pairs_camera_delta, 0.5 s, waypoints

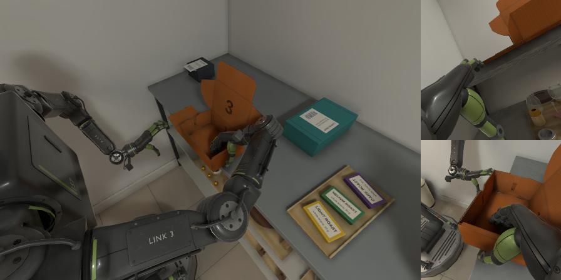R 35 63 713, -32 80 51, -59 -59 56, 63, tips 15 8 125, 21 85 125, 4 86 125, -13 85 122, -28 88 109. L -220 3 941, 80 4 59, -34 85 40, 96, tips 15 36 107, 21 -130 107, 4 -130 108, -13 -131 105, -30 -123 85. Base. Camera 1428, -7 -65 -75

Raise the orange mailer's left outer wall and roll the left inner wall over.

R: position x=+1 y=+13 z=+7 rotation rx=-3.0 ry=+0.5 rz=+0.1 grip=-1 thumb thumb_x=+0 thumb_y=-1 thumb_z=+0 index index_x=+0 index_y=+0 index_z=+0 middle middle_x=+0 middle_y=+0 middle_z=+0 ring ring_x=-5 ring_y=+0 ring_z=+1 little little_x=+0 little_y=-1 little_z=+0 | L: position x=+32 y=-36 z=-13 rotation rx=-1.9 ry=+2.4 rz=+1.5 thumb thumb_x=+0 thumb_y=+0 thumb_z=+0 index index_x=+0 index_y=+0 index_z=+0 middle middle_x=+0 middle_y=-1 middle_z=+0 ring ring_x=+0 ring_y=+0 ring_z=+0 little little_x=+0 little_y=-2 little_z=-2 | base forward=+0 left=+0 turn_left=+0.0
